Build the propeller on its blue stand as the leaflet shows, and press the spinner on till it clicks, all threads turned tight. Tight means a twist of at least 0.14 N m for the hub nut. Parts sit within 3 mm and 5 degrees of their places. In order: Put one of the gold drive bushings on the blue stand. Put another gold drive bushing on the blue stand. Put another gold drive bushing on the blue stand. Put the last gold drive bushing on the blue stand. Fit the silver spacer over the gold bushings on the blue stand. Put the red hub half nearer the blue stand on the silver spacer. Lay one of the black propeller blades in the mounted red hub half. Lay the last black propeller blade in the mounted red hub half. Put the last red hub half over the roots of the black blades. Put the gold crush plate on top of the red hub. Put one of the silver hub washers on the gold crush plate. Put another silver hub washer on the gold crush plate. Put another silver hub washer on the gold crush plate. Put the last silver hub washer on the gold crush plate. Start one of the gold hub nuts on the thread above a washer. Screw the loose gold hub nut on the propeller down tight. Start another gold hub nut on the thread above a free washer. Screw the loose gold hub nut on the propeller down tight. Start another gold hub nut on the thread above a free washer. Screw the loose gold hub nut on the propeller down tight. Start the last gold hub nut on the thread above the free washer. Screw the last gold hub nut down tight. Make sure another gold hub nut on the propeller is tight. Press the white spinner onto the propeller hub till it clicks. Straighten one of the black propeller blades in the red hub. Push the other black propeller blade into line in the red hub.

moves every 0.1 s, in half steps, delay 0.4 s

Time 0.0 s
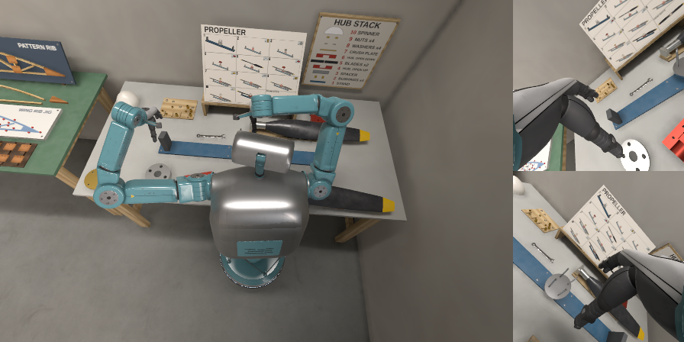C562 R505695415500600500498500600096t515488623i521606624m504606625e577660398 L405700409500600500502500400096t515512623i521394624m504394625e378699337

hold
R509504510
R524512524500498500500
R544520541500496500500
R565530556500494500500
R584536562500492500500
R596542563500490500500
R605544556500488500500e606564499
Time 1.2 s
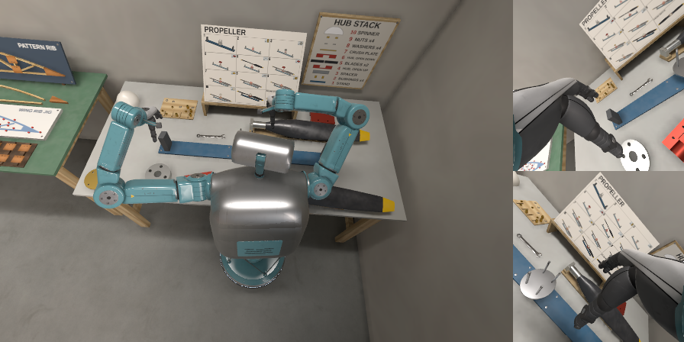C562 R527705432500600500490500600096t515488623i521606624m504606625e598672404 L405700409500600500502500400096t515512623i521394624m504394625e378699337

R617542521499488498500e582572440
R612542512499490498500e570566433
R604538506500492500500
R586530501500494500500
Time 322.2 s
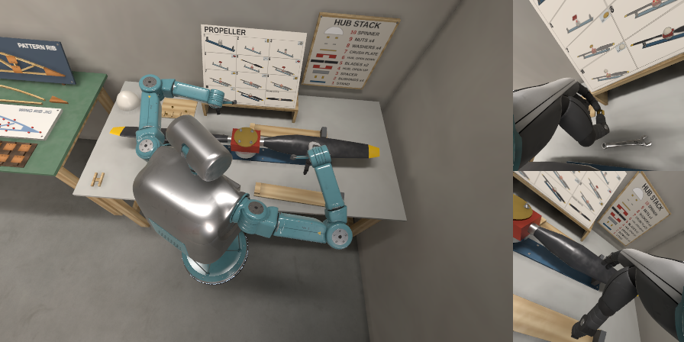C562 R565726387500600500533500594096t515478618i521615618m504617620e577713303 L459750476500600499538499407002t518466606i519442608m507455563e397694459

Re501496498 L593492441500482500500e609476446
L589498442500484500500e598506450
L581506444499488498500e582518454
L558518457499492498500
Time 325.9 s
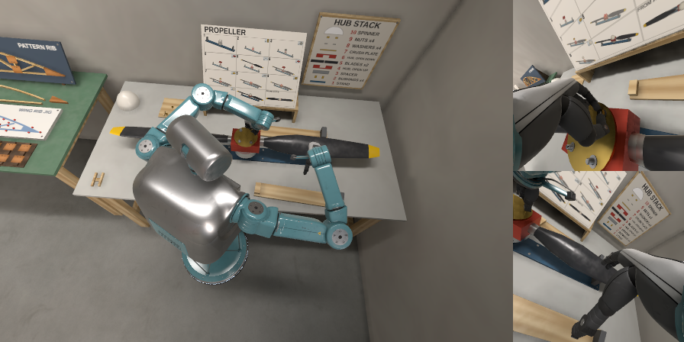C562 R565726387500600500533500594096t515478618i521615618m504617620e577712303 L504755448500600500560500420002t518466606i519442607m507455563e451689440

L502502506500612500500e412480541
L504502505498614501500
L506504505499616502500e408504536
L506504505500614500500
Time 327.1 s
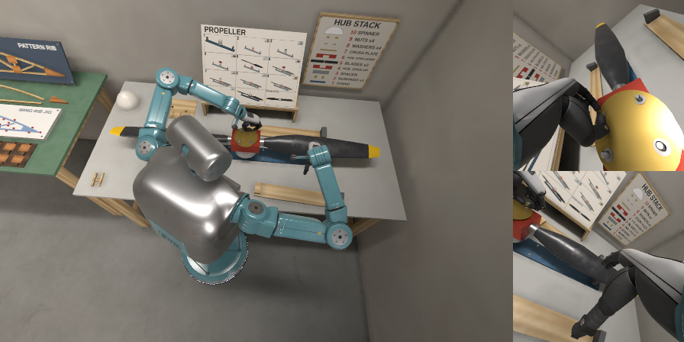C562 R565725387500600500533500594096t515478618i521615618m504617620e577712303 L505756449500600500402500483002t518466606i518442607m507455563e413684456

L506504498498586501500
L503504497498576499500
L503502497499558498500
L503502497500530500500
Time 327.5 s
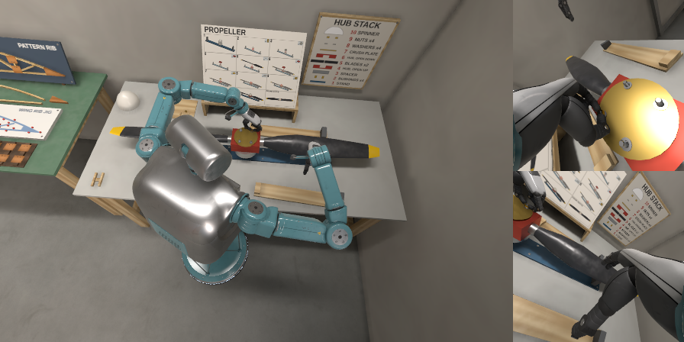C562 R565725387500600500533500594096t515478618i521615618m504617620e577712303 L505756449500600501404500528002t518466607i519443607m507455563e412698459

hold
hold
L499504498t500491496
L499504498500496500500t500496498i500503498
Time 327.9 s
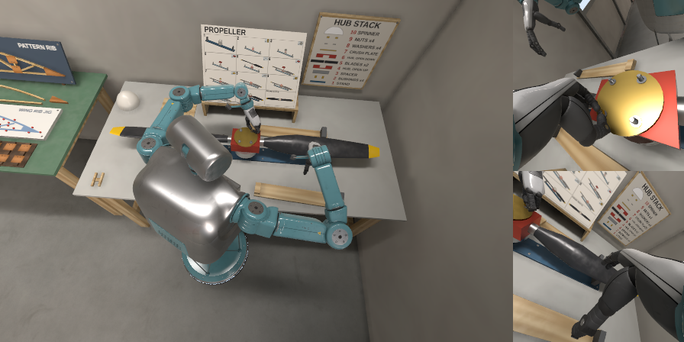C562 R565726387500600500533500594096t515478618i521615618m504617620e577712303 L506756449501600500434501575002t519466606i519443607m507455563e422709458

L499504498498494501500t500501500i500499500
L499504498498490501500
L499502498500484500500t501502500i500498500
L500502500500476500500t501503501i500498500
L500500500500456500500t500503501i499497500
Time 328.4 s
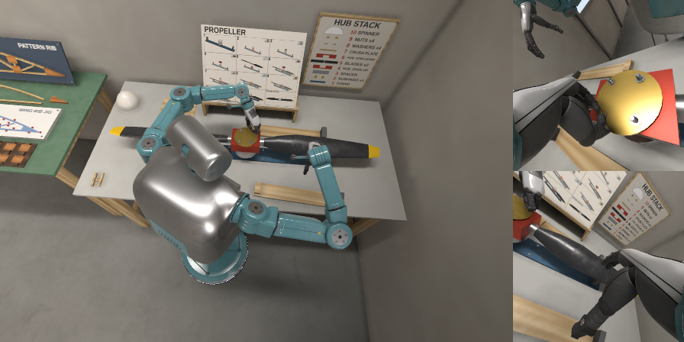C562 R565726387500600500533500594096t515478618i521615618m504617620e577712303 L506756449501600500434500575002t519466606i519443607m507455563e422710457

L501500502500436500500t500503500
L499500502500426500500t500501499i500499500e456464507
L498498501500422500500t499499499i500498500m500501505
L498498499500420500500m500502507
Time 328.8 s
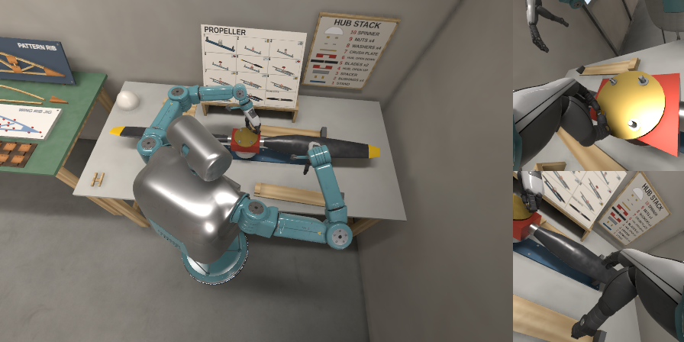C562 R565726387500600500533500594096t515478618i521615618m504617620e577712303 L506756449501600500428501569005t519468606i518441607m507455563e419710458

L498500499500420500500m500501509e494482500
L498500501500420500500
L499500502499414498500m499499504
L500498500499402498500
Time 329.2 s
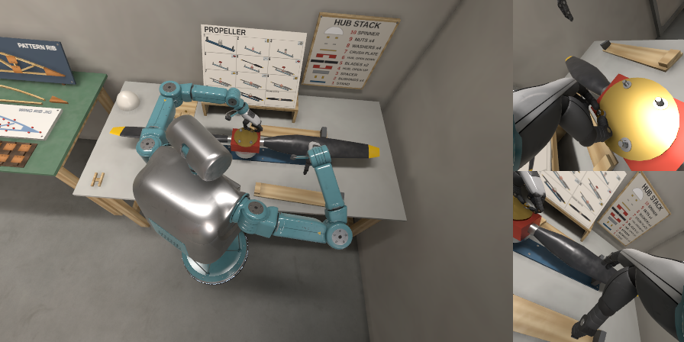C562 R565725387500600500533500594096t515478618i521615618m504617620e577712303 L506756449500600501404500528009t519471606i518439607m507455563e411703459

L500500500500394500500m500500502e567492488
L500500500500390500500
L498500501502386499500m500500501e594498472
L498500499501386502500
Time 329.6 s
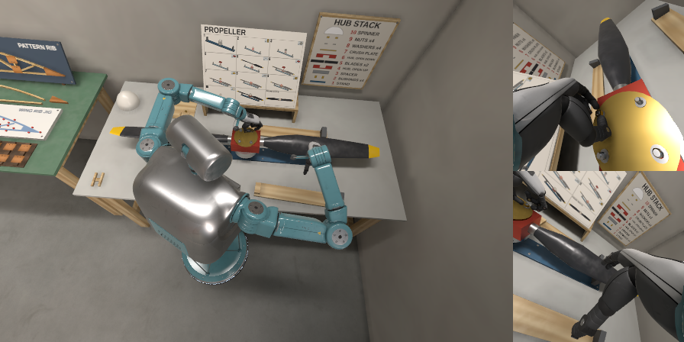C562 R565726387500600500533500594096t515478618i521615618m504617620e577712303 L505756449500600500408500462008t518470606i518437607m507457572e412700459

L499500496501386502500e599496453
L498502494499386502500e594468444
L498500494501396502500e581456442
L499498496501418502500e560464450
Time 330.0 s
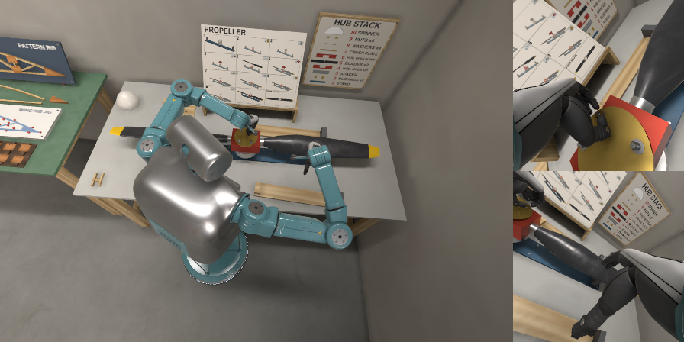C562 R565726387500600500533500594096t515478618i521615618m504617620e577712303 L505756449501600500464500407008t518470606i518437607m506457574e428699455

L499498498501444502500e539476463
L500500500500472500500
hold
hold
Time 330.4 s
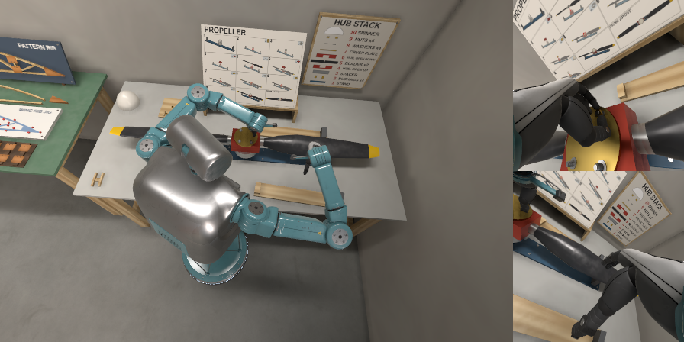C562 R565726387500600500533500594096t515478618i521615618m504617620e577712303 L504756448500600500543500410008t518470606i518437607m506457574e447694445

hold
L500498500500502500500t499496500i500504500
L500498500500504500500t499495500i500505500
hold
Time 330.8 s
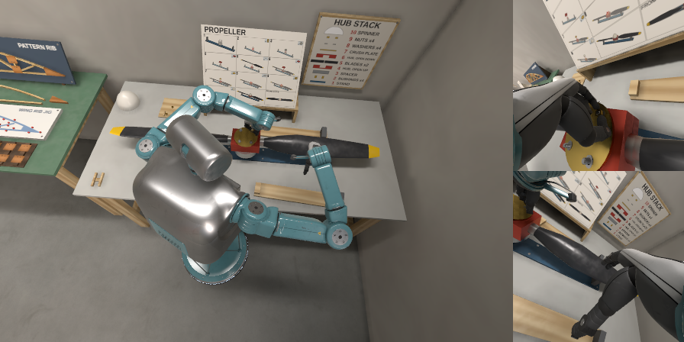C562 R565726387500600500533500594096t515478618i521615618m504617620e577712303 L504756448500600500565500424008t518470606i518437607m506457574e452692440

L500500500498504501500t501500500i500505500
L500500500498506501500i500501499
L500500500500508500500t501497497i501504497m500500498
L500502500500514500500t500493496i501507496m500500497
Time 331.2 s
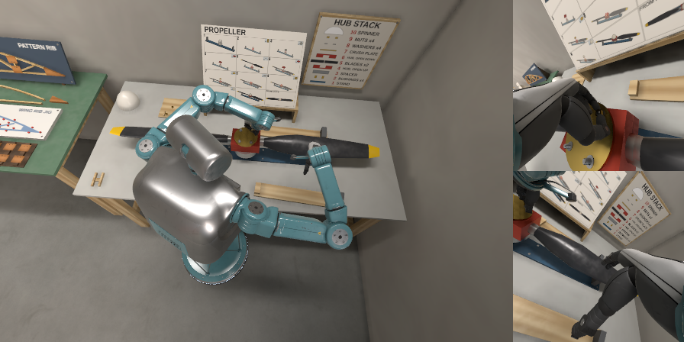C562 R565726387500600500533500594096t515478618i521615618m504617620e577712303 L504756448500600500564500423004t517467606i518439608m506457574e452691441

L500500500500524500500t500492496i501508496m500500497
L501500502500544500500t500492497i501509497m500500497
L501500502500566500500t501491496i502509496m500500497
L501500502500588500500m500500497e443474532
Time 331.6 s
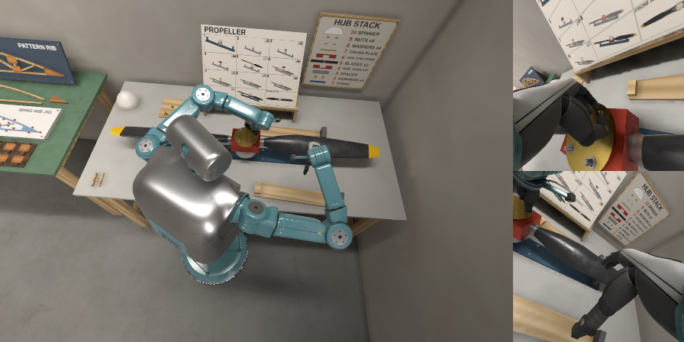C562 R565726387500600500533500594096t515478618i521615618m504617620e577712303 L504756448500600500560500420002t518466606i518441607m506457573e451691441

L502502501500604500500m500500497
L503502503500610500500m500500497e414484541
L502500501498612501500
L502500501498612501500i501508496m500500497e408504534
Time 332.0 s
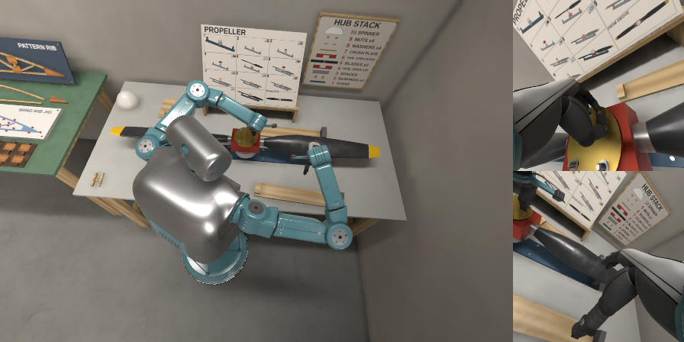C562 R565726387500600500533500594096t515478618i521615618m504617620e577712303 L504756449499600500524500403002t517466606i519442608m506457569e446689445

L502500501500610500500
L502500501499598498500e434510518
L504500501498586501500t501491496m500499498e459498508
L504500501498580501500
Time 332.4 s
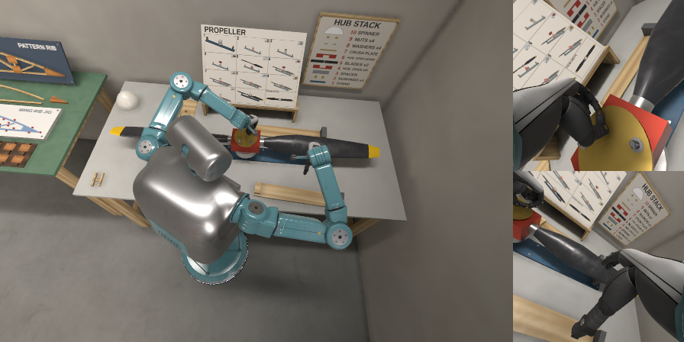C562 R565726387500600500533500594096t515478618i521615618m504617620e577712303 L504756449499600500445500416001t517465606i519443607m506457566e428685453

L504500501499576498500
L504500501499572498500
L504500501500570500500e503564511
L506500498500578500500e516590510
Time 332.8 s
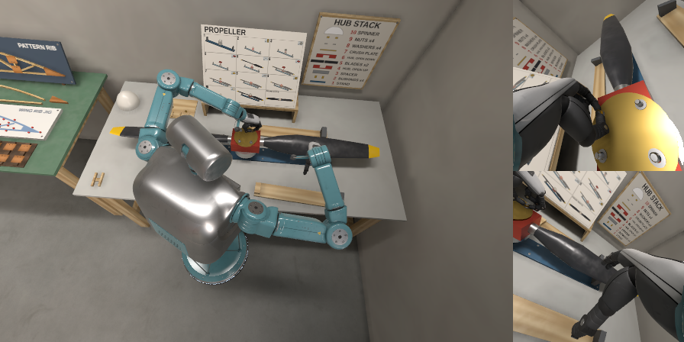C562 R565726387500600500533500594096t515478618i521615618m504617620e577712303 L505756449499600501404499472001t517465606i519443607m506456563e414686457

L504500499498586501500e536598502
L503500497498582501500
L503500497498570501500
L503500497498548501500
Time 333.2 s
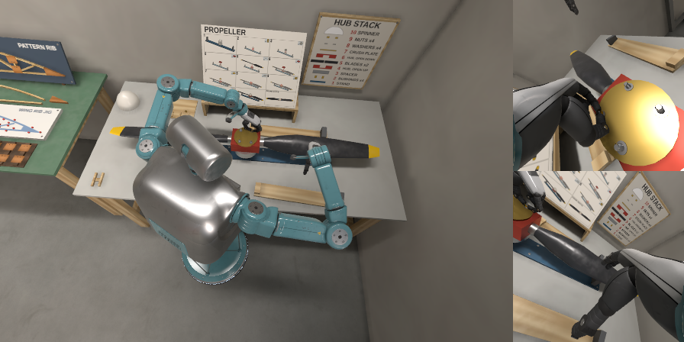C562 R565725387500600500533500594096t515478618i521615618m504617620e577712303 L505756449500600501403500526001t518466606i519443608m506456563e412694459

L501500498498524501500
hold
hold
L502500499501498502500t501493497i501506496
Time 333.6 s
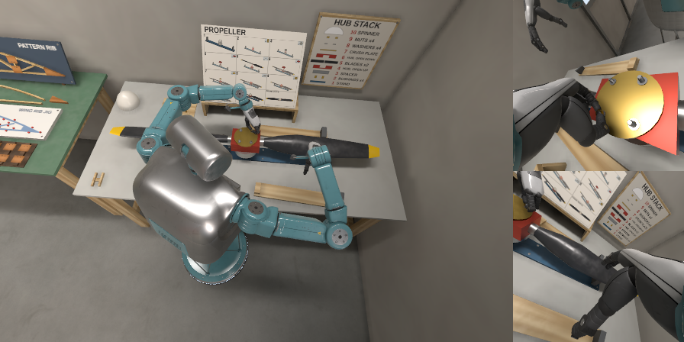C562 R565726387500600500533500594096t515478618i521615618m504617620e577712303 L506756449501600500431500573001t518466606i519443608m506456563e420709458

L502500499501494502500t500498499i500502499
L502500499501492502500t500501500i500499500
L502500499501490502500i500499500
L501500498499486502500t500502500i500498500
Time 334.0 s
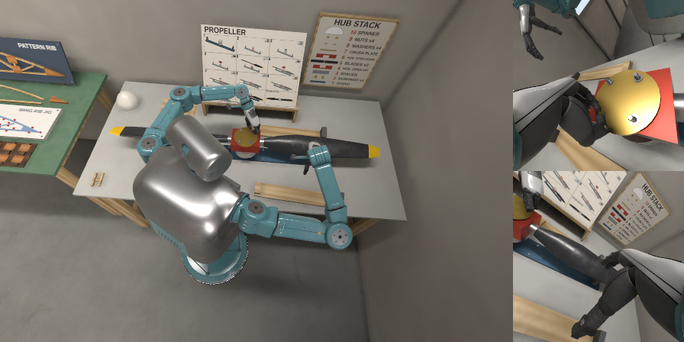C562 R565726387500600500533500594096t515478618i521615618m504617620e577712303 L505756449501600500436501577001t518466606i519443608m506456563e422710457

L499502498498476501500t500503501i500498500
L500502500500456500500t500504501i500497500
L500500500500436500500t500503500e457472509
L499500502500424500500t500501499
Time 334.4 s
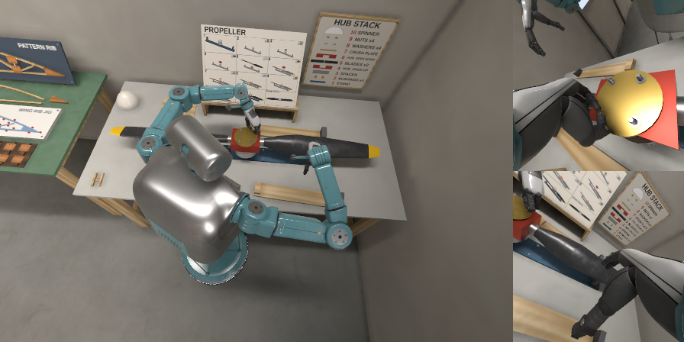C562 R565726387500600500533500594096t515478618i521615618m504617620e577712303 L506756449501600501431500572003t518467606i519442608m506456563e421709458

L496500501500420500500t500499499i500498500m500501502e470450503
L498500501500420500500t500498500i499498500m500501506
L498498501500422500500i499499500m500502507e496448495
L498500501498422501500m500500506
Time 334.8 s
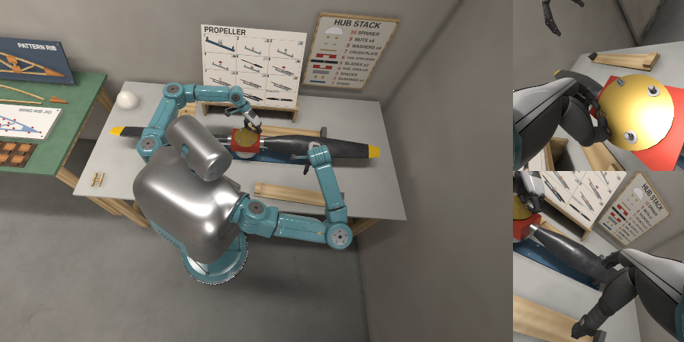C562 R565726387500600500533500594096t515478618i521615618m504617620e577712303 L506756449500600501409500542009t518471607i519439608m506456563e415706459

L498500499499418498500m500499506
L500500500499406498500t499500500m500499504e541486492
L500498500500396500500m500500503
L500498500500390500500
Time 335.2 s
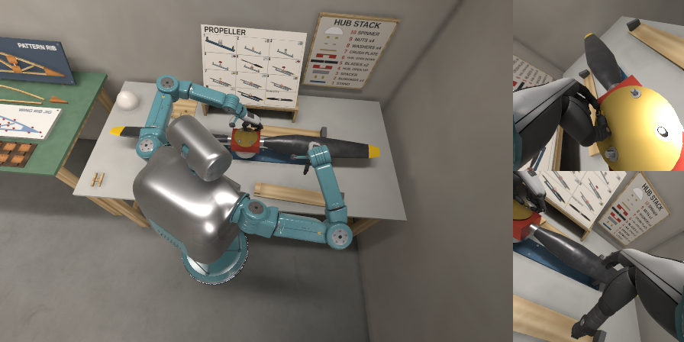C562 R565725387500600500533500594096t515478618i521615618m504617620e577712303 L505756449499600501401499485007t518470607i518437608m506457569e411696459

L499498498502386499500e593494470
L498500499502386501500
L497500497501386502500e596506457
L498502494499386502500
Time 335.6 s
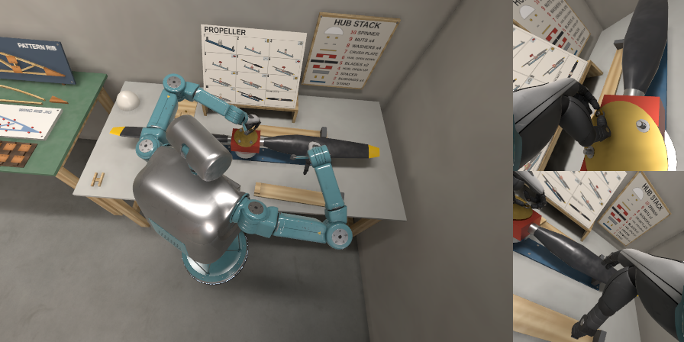C562 R565726387500600500533500594096t515478618i521615618m504617620e577712303 L505756449499600500435499424008t517469607i518437608m506457574e419692457

L499502496499394502500e577504452
L499500496501416502500e561482452
L501498496502442501500
L501500496500470500500
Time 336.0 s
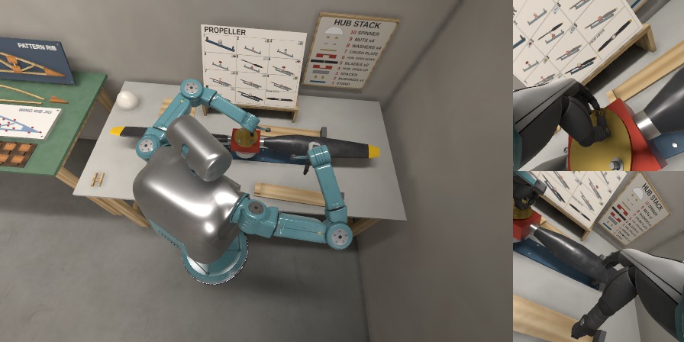C562 R565726387500600500533500594096t515478618i521615618m504617620e577712303 L504756449500600500502500400008t517470607i518437608m506457574e438693450

hold
hold
L500500500
Lt500496500i500504500
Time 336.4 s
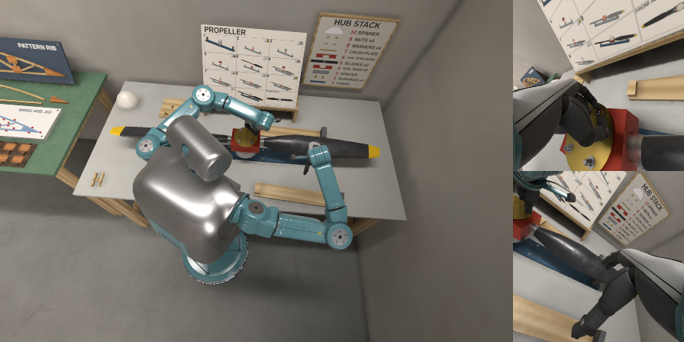C562 R565726387500600500533500594096t515478618i521615618m504617620e577712303 L504756448499600500563501422008t517470607i518437608m506457574e451692441

Lt500495500i500505500
L498500501i500505500
L498500501500502500500t500497500
L500500500500504500500t501500498i501503498
L500500500500506500500t501496496i501506496m500500497
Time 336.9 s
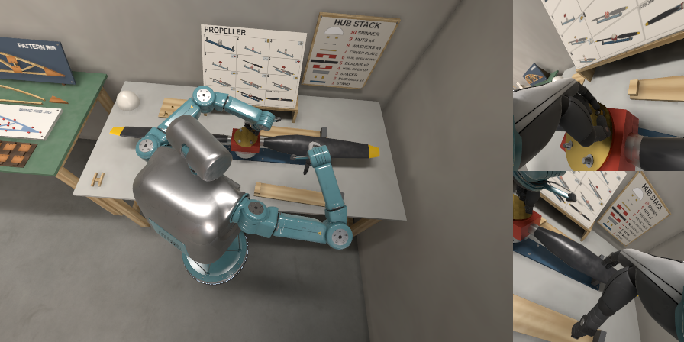C562 R565726387500600500533500594096t515478618i521615618m504617620e577712303 L504756448500600500564500423005t517468607i518439608m506457574e452693441

L500500500500510500500t501493495i502509495
L500500500500516500500i501508496m500500497
L500500500500528500500t500492497i501509496m500500497
L501498502500548500500m500500497e472480517
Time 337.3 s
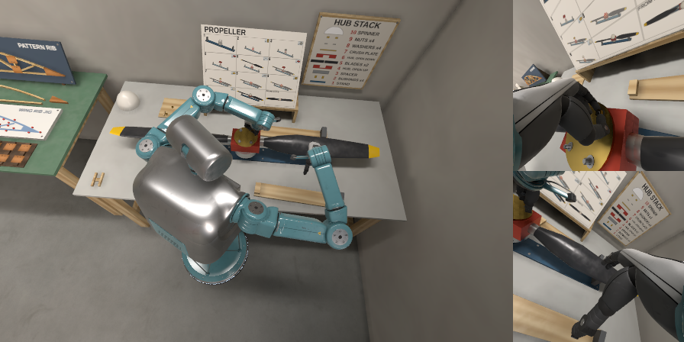C562 R565726387500600500533500594096t515478618i521615618m504617620e577712303 L504756448500600500563500422002t518466606i518441608m506457574e451692441

L501498502500570500500m500500497
L501500502500592500500t501492496m500500497e441474532
L501500504500606500500
L501500504498612501500m500500497e410488542
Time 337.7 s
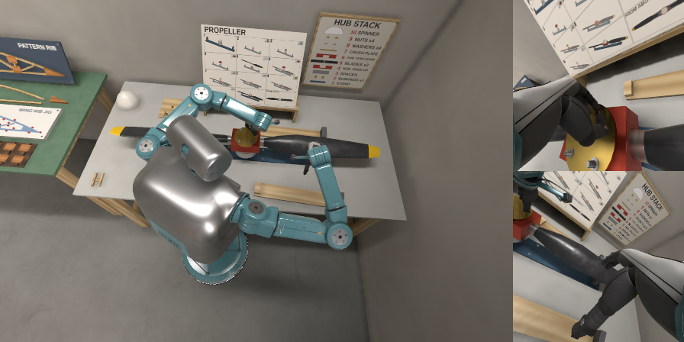C562 R565726387500600500533500594096t515478618i521615618m504617620e577712303 L504756448500600500548500413001t518465605i518443607m506457570e449692443

L502500501498612501500
L502500501499612498500e409504532
L502500501499608498500m500499498
L502500501500596500500
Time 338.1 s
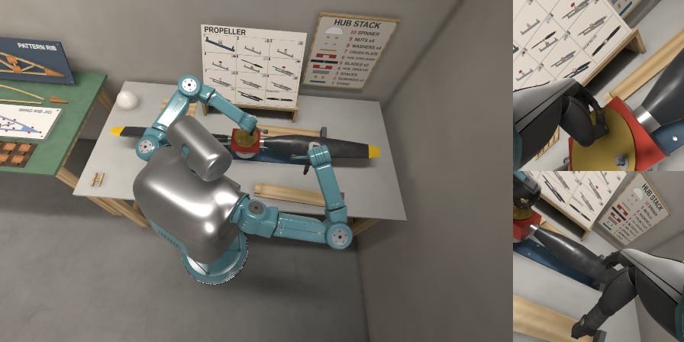C562 R565726387500600500533500594096t515478618i521615618m504617620e577713303 L504756449499600500480500402001t517465606i518443608m506457566e437687449

L502502499498584501500e464498507
L502502499498578501500
L502500499498574501500
L504500499500572500500
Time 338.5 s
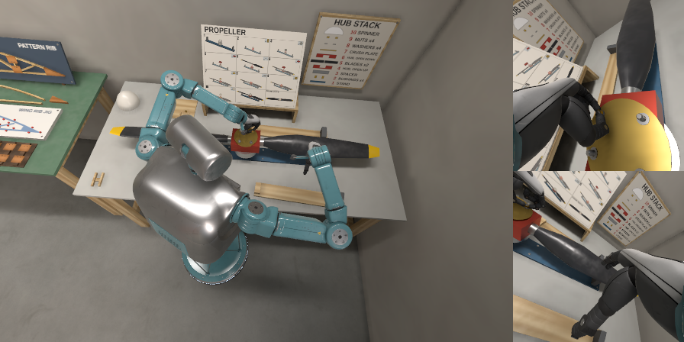C562 R565726387500600500533500594096t515478618i521615618m504617620e577712303 L505756449499600501415500447001t518465606i518443608m506456564e418687456

L504500499500572500500e502572512
L504500499500580500500e513598509
L504500499499588498500e535594500
L503500497499582498500
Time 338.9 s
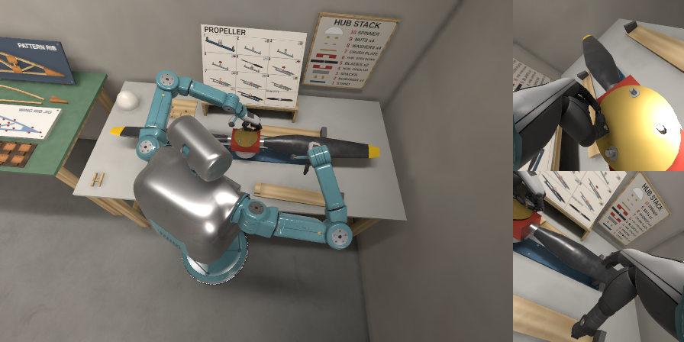C562 R565726387500600500533500594096t515478618i521615618m504617620e577713303 L505756449499600500400499502001t518465606i518443608m506456563e412688457

L503500497500568500500
L501500498501542502500
L501500498501518502500
hold
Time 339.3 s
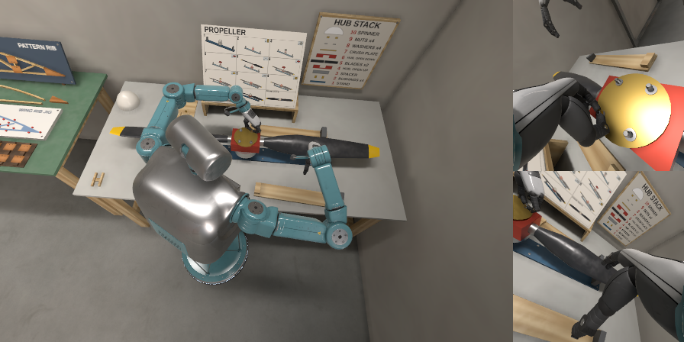C562 R565726387500600500533500594096t515478618i521615618m504617620e577712303 L505756449500600501414500551001t518466606i518443608m506456563e415706459

hold
L501500498501498502500t500495498i501505497
L502500499501496502500t500499499i500501499
L502500499501494502500t500501500i500499500
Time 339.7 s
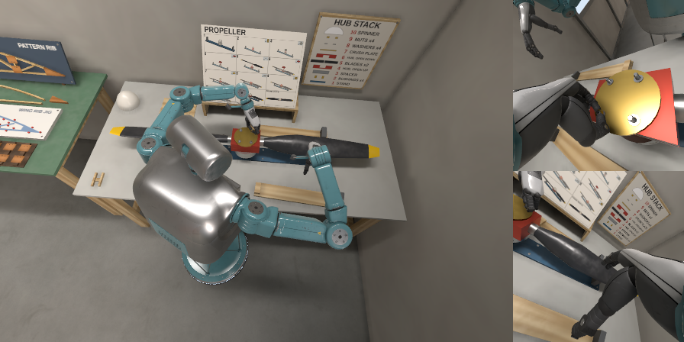C562 R565726387500600500533500594096t515478618i521615618m504617620e577712303 L505756449501600500436501576001t518466606i518443608m506456563e422710457

L502500499502490501500t500501500i500499500
L499500498502484499500t500502500i500498500
L499500498500476500500t500503501i500498500
L500502500501456502500t500503499i500497500
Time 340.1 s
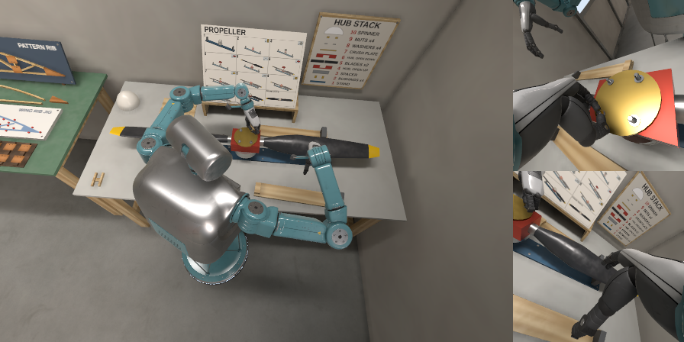C562 R565726387500600500533500594096t515478618i521615618m504617620e577712303 L506756449501600500434501575002t518466606i518442608m506456563e422710457

L499502502501436502500t500503499
L497500503500424500500e454466508
L498498501500422500500t499500500i499498500m500500502
L498498501499420498500t499498501m500501506
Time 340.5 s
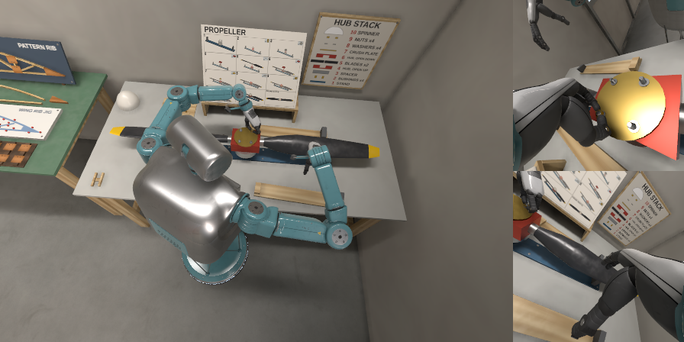C562 R565726387500600500533500594096t515478618i521615618m504617620e577712303 L506756449500600500423500564006t518469607i518440608m506456563e419709458

L498500501499420498500m500502507
L498500501500420500500m500501507e506486498
L500500500500414500500m500500505
L500500500500402500500m500499504
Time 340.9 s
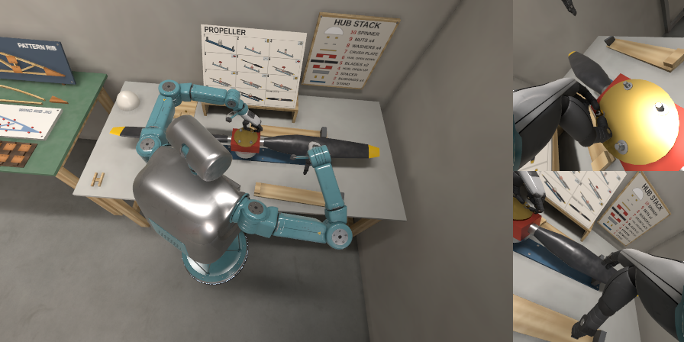C562 R565726387500600500533500594096t515478618i521615618m504617620e577712303 L505756449499600501401499514009t518471606i518438608m506456564e411703459

L498500501500394500500
L498500501500390500500e585490478
L499500498500388500500
L499500498502386501500
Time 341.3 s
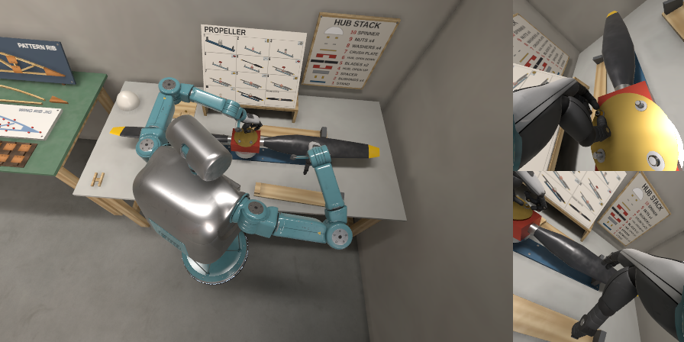C562 R565726387500600500533500594096t515478618i521615618m504617620e577712303 L505757449499600500412499453007t517470607i518437608m506457572e412699459

L497500497501386502500e596500457
L496502495499386502500e591474448
L498500494501396502500e579456443
L501498496501418502500e562460448
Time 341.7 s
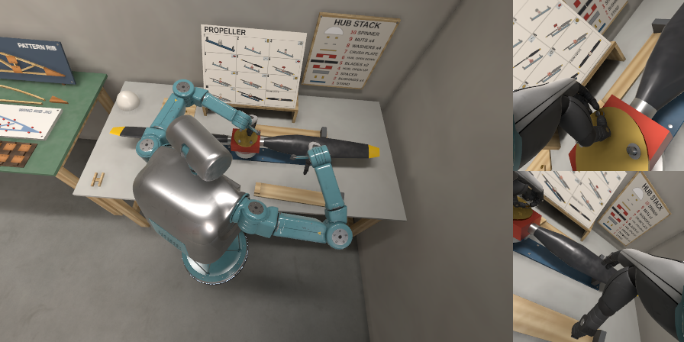C562 R565726387500600500533500594096t515478618i521615618m504617620e577712303 L504756449500600499463499407008t517469607i518437608m506457574e428698455

L499498498501444502500e541476463
L500500500500472500500
hold
hold
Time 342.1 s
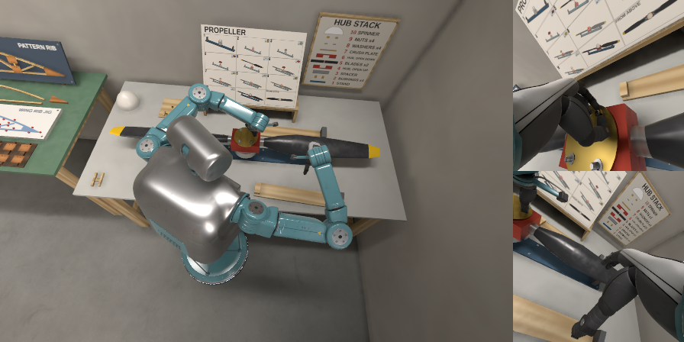C562 R566726387500600500533500594096t515478618i521615618m504617620e577712303 L504757448500600500549500413008t517469607i518437608m506457574e447694445

L499500498
Lt500496500i501505500
Lt500495500
L500500500500502500500i501505500
